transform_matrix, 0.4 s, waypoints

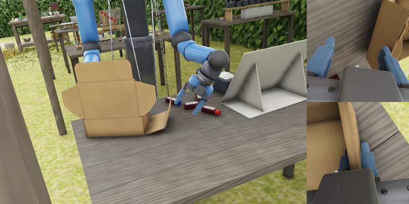R 497 -120 26, 41 1 -91, 3 -100 0, 13. L 474 283 83, 2 -58 -81, 0 -81 58, 76. Base. Camera 1475 331 536, -91 -16 -39, -13 99 -11
right matrix: 0.913 0.031 0.407 0.497 0.028 -1.000 0.013 -0.120 0.407 0.000 -0.913 0.026; gripper: 0.013
left matrix: 1.000 0.004 0.020 0.474 0.015 -0.811 -0.584 0.283 0.014 0.585 -0.811 0.083; gripper: 0.076
base: 0.000 0.000 0.000

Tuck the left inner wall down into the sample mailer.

right matrix: 0.908 0.030 0.419 0.498 0.027 -1.000 0.014 -0.120 0.419 -0.002 -0.908 0.025; gripper: 0.004
left matrix: 1.000 0.022 0.016 0.475 0.028 -0.802 -0.596 0.277 0.000 0.597 -0.802 0.077
